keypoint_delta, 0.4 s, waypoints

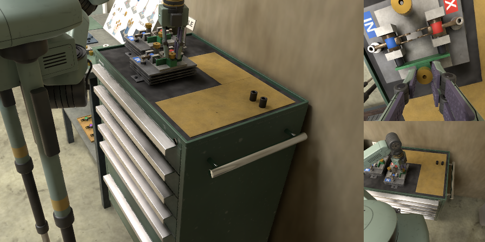R -10 443 1051, 0 100 0, 97 0 26, 23. Base. Camera 545, 3 56 83, 100 -5 0

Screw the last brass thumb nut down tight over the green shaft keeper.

R500502500515500529486500471 B500500500
